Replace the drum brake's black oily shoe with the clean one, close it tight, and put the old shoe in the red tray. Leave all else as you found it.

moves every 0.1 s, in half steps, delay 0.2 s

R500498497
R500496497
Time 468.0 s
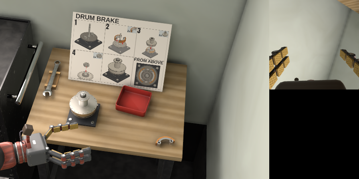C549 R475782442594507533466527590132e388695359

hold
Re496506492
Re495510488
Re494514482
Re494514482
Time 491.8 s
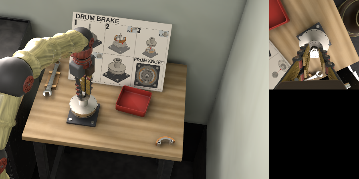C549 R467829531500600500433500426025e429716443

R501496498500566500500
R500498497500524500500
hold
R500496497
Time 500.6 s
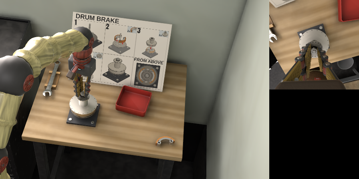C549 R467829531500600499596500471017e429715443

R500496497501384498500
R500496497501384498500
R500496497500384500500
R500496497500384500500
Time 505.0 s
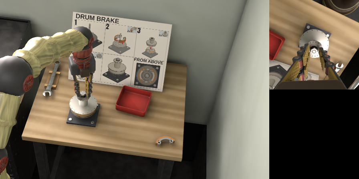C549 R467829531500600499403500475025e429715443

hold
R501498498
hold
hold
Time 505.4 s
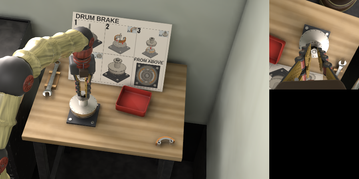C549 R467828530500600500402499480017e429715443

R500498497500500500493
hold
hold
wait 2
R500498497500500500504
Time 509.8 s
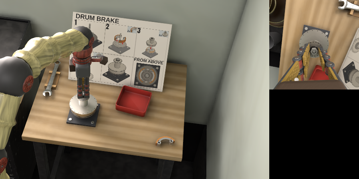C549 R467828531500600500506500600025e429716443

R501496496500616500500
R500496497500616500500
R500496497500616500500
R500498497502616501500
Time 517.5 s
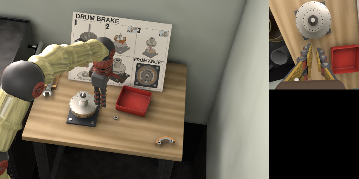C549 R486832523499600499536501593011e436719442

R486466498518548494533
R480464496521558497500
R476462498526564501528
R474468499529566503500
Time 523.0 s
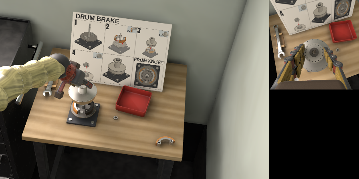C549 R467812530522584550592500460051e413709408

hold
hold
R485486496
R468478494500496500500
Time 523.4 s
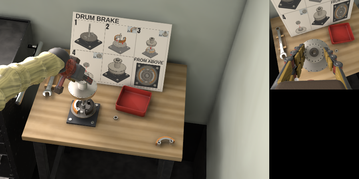C549 R467810530522584550592500460051e413708407

R445478491501492498500
R425488490502490501500
R412508489502488501500
R413530492502488501500
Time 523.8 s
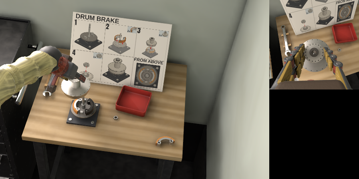C549 R455807529520584551593499464051e410708402

R425556493500486500500
R440574491499486502500
R454586493500486503500
R467592493500488503500
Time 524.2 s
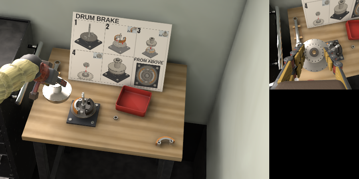C549 R441816528517583553596499472051e410709400

R474588494500488500500
R477580494500490500500
R484560494500494500500
R492542494499496502500
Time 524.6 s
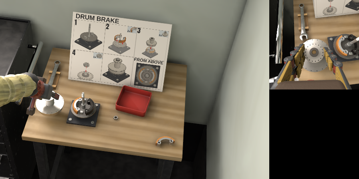C549 R432838528511583554598500481051e412712411

R499528494
R501520496
R501508496e502510510
R501500496501500498519e499508502
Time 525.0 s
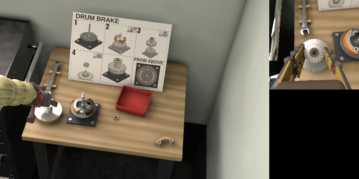C549 R431846527509584554599500483051e413714416

R501500496e501506506
hold
hold
hold
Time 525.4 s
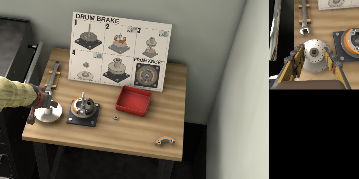C549 R431847527510583554599500483054e413715416

hold
hold
hold
hold
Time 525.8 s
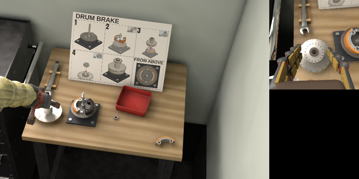C549 R431847527510583554599500483071e413715417

hold
R499484492
R500466484500502503497
R506446477498514509500
R518438476496528517492
R531444487494548529500
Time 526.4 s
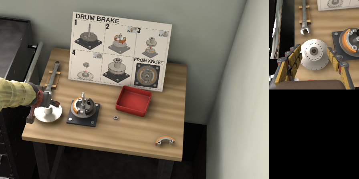C549 R432841525510584553598502479071e412713410

R544458500492564538487
R552466507492574540500
R553466505491576539489
R551464504492576538500
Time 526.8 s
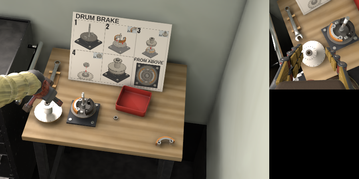C549 R440831524509589545576523439058e412710409

R550462503492578535494
R550464503492578532500
R551466504491578529493
R551466504490578528500
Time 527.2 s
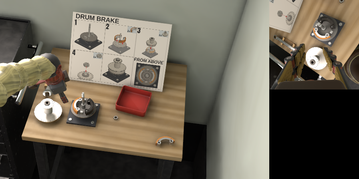C549 R451824525508594534522532408048e415709414

R550466505489580525493
R549472504491582521500
R547478503492582519493
R546490504490582518500
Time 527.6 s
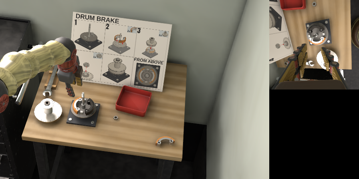C549 R462818527507597522460523411038e419709422

R544502503490582518494
R543518505489582517500
R540528502488582514494
R538540501488582511500
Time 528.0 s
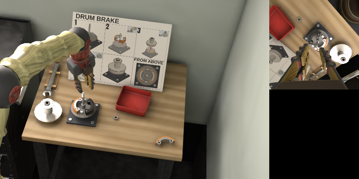C549 R471818528504599511413509451029e426711432

R536544501489578509496
R524552502491562505500
R512556502493544502500
R500548500497522500500
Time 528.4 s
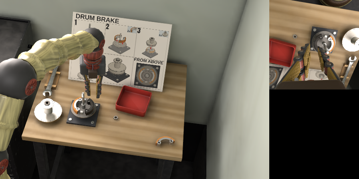C549 R478827529500600502400500500022e431715441

R494532498
R495514496
hold
hold
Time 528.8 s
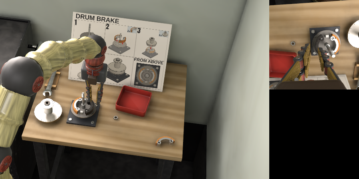C549 R478837529500600499401500514022e434719446

R498510499
R497524500
R494534501500498500500
R494536501
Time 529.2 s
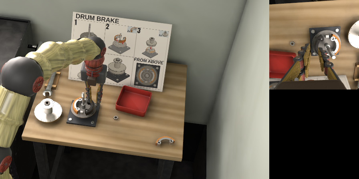C549 R478840529500600499401500514022e435720447

R494530498
R497522497
R498520496
R500518497
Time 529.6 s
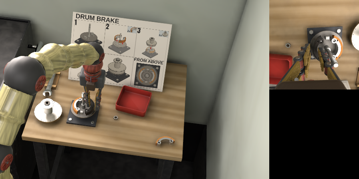C549 R477846530500600499401500513022e435722450

R500508497
R500500497
R500498497500500500479
hold
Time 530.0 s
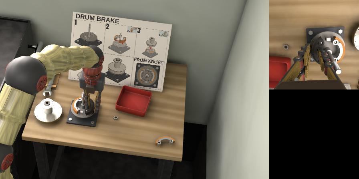C549 R476849530500600499401500513022e436723451

hold
hold
hold
hold
hold
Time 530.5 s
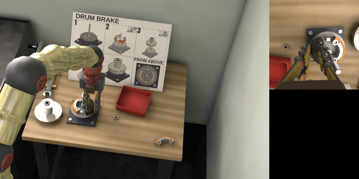C549 R476849530500600499401500513015e436723451

hold
hold
hold
R503486497
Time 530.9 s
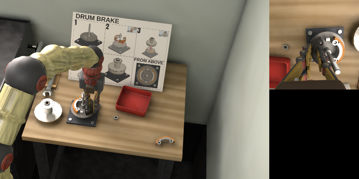C549 R476849530500600499401500513014e436723451

R503476497
R503470497
R505470497
R519466495
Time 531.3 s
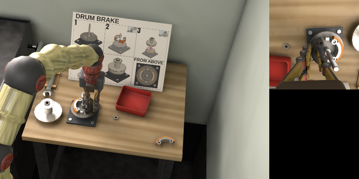C549 R476846530500600499401500513014e435722450

R535464498502494501500
R558472512502476501500
R575486526500456500500
R584500536498442499500
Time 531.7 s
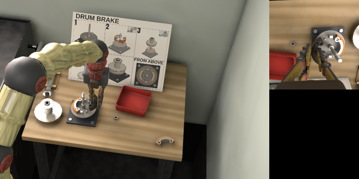C549 R482841530499600500400499509014e436721448

R586504540501436498500
R586504540501434498500
R584502539503434497500
R579502537503438497500
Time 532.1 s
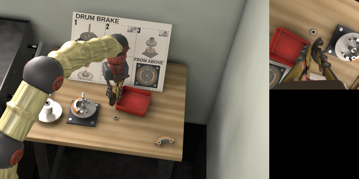C549 R500841538499600499406498466014e446728457

R570502532501444498500
R555500525501456498500
R539500519501470498500
R519498508501484498500
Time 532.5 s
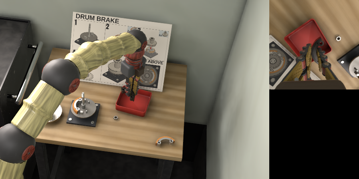C549 R518843547499600499432499426014e458740466

hold
hold
hold
hold
